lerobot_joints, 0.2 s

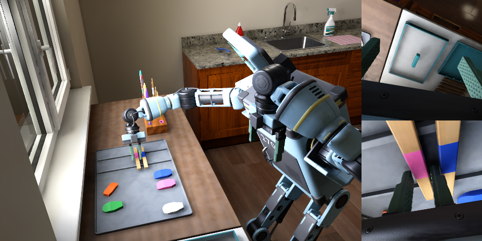R joints 101 54 -78 58 -70 79 100, 601 -414 22, 8 46 -88, -99 17 0, 25. L joints 156 49 -82 108 -50 115 -110, 353 238 385, 0 0 -100, 0 100 0, 110. Torso joints 414. Base. Camera 856 883 903, -32 -83 -47, -92 38 -6
{"right_j1.pos": 100.8, "right_j2.pos": 53.5, "right_j3.pos": -77.6, "right_j4.pos": 58.3, "right_j5.pos": -70.0, "right_j6.pos": 79.4, "right_j7.pos": 99.9, "right_grip.pos": 23, "left_j1.pos": 156.4, "left_j2.pos": 49.2, "left_j3.pos": -82.3, "left_j4.pos": 108.3, "left_j5.pos": -49.5, "left_j6.pos": 115.3, "left_j7.pos": -109.6, "left_grip.pos": 100, "t1.pos": 413.7, "forward.pos": 0.0, "left.pos": 0.0, "turn_left.pos": 0.0}

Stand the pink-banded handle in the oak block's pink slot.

{"right_j1.pos": 100.8, "right_j2.pos": 53.6, "right_j3.pos": -77.6, "right_j4.pos": 58.3, "right_j5.pos": -70.0, "right_j6.pos": 79.4, "right_j7.pos": 99.9, "right_grip.pos": 0, "left_j1.pos": 156.4, "left_j2.pos": 49.2, "left_j3.pos": -82.3, "left_j4.pos": 108.3, "left_j5.pos": -49.5, "left_j6.pos": 115.3, "left_j7.pos": -109.6, "left_grip.pos": 100, "t1.pos": 413.7, "forward.pos": 0.2, "left.pos": -0.2, "turn_left.pos": 0.0}
